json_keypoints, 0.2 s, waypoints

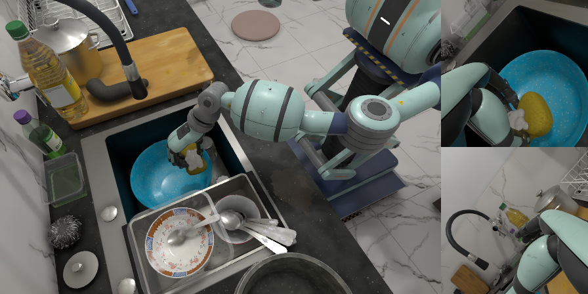R 507 -259 439, 46 89 -6, 89 -46 1, 96, tips 15 -12 123, 21 106 124, 4 106 125, -13 107 122. L 725 42 170, -8 10 -99, -98 15 9, 33, tips 15 -18 125, 21 -67 126, 4 -65 125, -12 -60 122. Camera 783 458 836, -19 -51 -84, -91 41 -5
{"right": {"points": [452.0, -365.5, 445.8, 455.1, -232.5, 438.0, 558.3, -285.4, 439.7], "thumb": [14.9, -12.0, 123.1], "index": [21.1, 105.6, 124.2], "middle": [3.9, 106.3, 125.3], "ring": [-12.5, 106.7, 121.6]}, "left": {"points": [734.4, 29.7, 289.1, 699.3, 46.0, 172.5, 751.2, 38.1, 167.7], "thumb": [15.3, -18.3, 124.8], "index": [21.4, -67.1, 126.0], "middle": [3.6, -65.0, 125.4], "ring": [-12.3, -60.4, 121.9]}}

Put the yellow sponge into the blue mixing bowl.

{"right": {"points": [451.9, -365.7, 446.3, 455.1, -232.6, 438.6, 558.3, -285.6, 440.4]}, "left": {"points": [747.9, 29.2, 239.7, 719.2, 43.0, 122.5, 756.7, 39.3, 119.0], "thumb": [14.8, -25.3, 124.0], "index": [21.3, -63.0, 124.7], "middle": [3.7, -63.0, 124.8], "ring": [-12.1, -58.5, 121.3]}}
